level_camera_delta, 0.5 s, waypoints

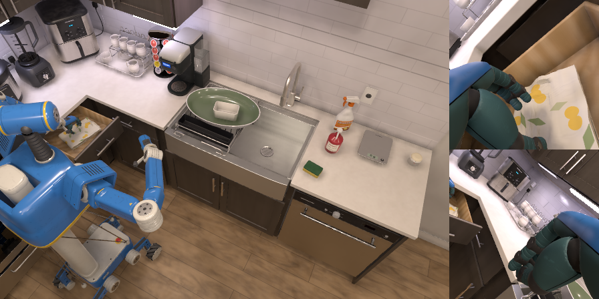R -369 1347 1046, -16 91 39, -34 -42 84, 0, tips 10 44 120, 23 46 124, 3 52 127. L -904 1628 1401, 2 99 13, -28 13 -95, 52, tips 13 -13 123, 23 -81 126, 4 -80 126. Base. Camera 2468, 2 79 61, 100 -3 0

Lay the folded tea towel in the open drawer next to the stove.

R500500500t499499500i500500500m500499499 L468502458504523495498t501500501i499501499m500501499 B500500500
